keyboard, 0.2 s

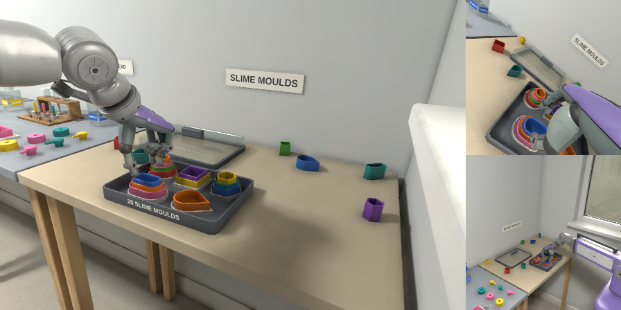R -163 226 501, -3 100 1, 45 0 89, 45, tips 14 18 122, 24 78 123, 6 78 123, -9 31 75, -18 32 66. Base. Camera 293, 1 37 93, 100 -3 0

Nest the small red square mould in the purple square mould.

> a19 r5 w35 q4 z3 ring 0 0 1 little 0 0 2
